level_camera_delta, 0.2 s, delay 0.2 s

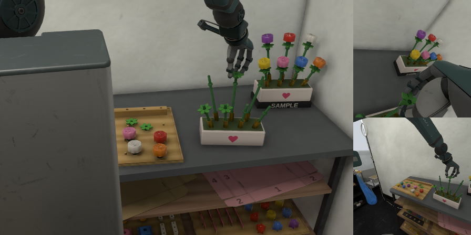R 189 443 1025, -8 99 8, 71 0 70, 27, tips 15 23 125, 24 59 126, 7 69 125. Base. Camera 669, 1 51 86, 100 -2 0

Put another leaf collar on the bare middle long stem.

R500516500500500500485t501504500i500498499m500499500 B500500500
